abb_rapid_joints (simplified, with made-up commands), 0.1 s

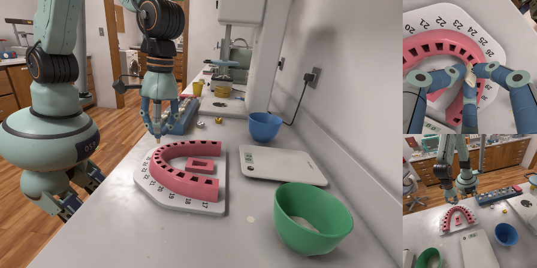R joints 26 17 101 2 56 -128, 408 -214 106, -4 -3 -100, -19 98 -2, 10, tips 0 -13 146, 12 6 146, -11 6 146. Torso joints 244. Base. Camera 557 -659 326, -8 90 -43, 99 12 7
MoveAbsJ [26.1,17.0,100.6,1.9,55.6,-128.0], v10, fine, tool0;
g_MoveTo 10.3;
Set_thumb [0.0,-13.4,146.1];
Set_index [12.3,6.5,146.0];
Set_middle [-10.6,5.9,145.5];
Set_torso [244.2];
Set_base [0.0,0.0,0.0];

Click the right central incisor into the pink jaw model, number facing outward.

MoveAbsJ [25.9,18.3,101.3,1.7,54.1,-127.7], v100, fine, tool0;
g_MoveTo 0.0;
Set_thumb [0.0,-1.8,140.0];
Set_index [0.0,-3.1,138.0];
Set_middle [0.6,-1.8,138.4];
